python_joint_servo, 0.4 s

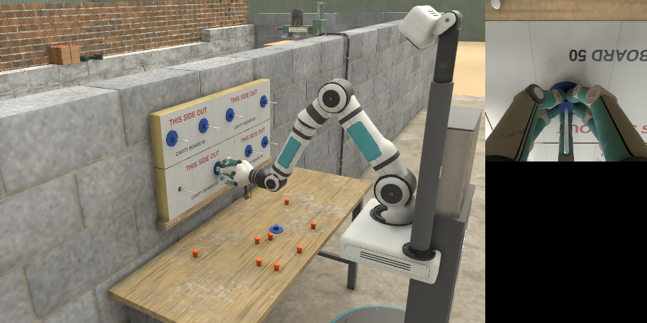R joints -2 31 122 3 -64 -37, 742 17 240, 100 -1 0, 0 59 81, 13, tips 0 -14 146, 13 -5 146, 8 12 146, -9 12 146, -13 -4 145. Torso joints 454. Base. Camera -205 1345 882, 50 -79 -35, -85 -53 -2
arm.servo_j([-0.041, 0.539, 2.137, 0.052, -1.108, -0.651])
arm.gripper.move(0.013)
arm.move_thumb(0.000, -0.014, 0.146)
arm.move_index(0.013, -0.005, 0.146)
arm.move_middle(0.008, 0.012, 0.146)
arm.move_ring(-0.009, 0.012, 0.146)
arm.move_little(-0.013, -0.004, 0.145)
torso.move(0.454)
base.move(0.000, 0.000, 0.000)

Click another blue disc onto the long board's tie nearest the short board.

arm.servo_j([-0.039, 0.574, 2.067, 0.049, -1.070, -0.652])
arm.gripper.move(0.010)
arm.move_thumb(0.000, 0.007, 0.132)
arm.move_index(-0.015, 0.005, 0.124)
arm.move_middle(-0.009, -0.013, 0.123)
arm.move_ring(0.010, -0.013, 0.122)
arm.move_little(0.015, 0.004, 0.123)
base.move(-0.001, 0.000, 0.000)
